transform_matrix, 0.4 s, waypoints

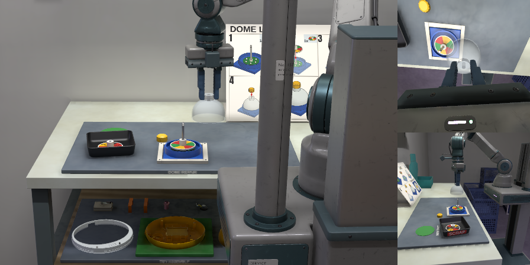R 468 218 172, 0 0 -100, 13 -99 0, 25. Base. Camera -1091 332 627, 94 -5 -33, -5 -100 1
matrix: 0.991 0.135 0.001 0.468 0.135 -0.991 -0.004 0.218 0.001 0.004 -1.000 0.172; gripper: 0.025
base: 0.000 0.000 0.000

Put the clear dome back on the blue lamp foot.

matrix: 0.991 0.135 0.002 0.472 0.135 -0.991 -0.002 0.278 0.001 0.003 -1.000 0.143; gripper: 0.000
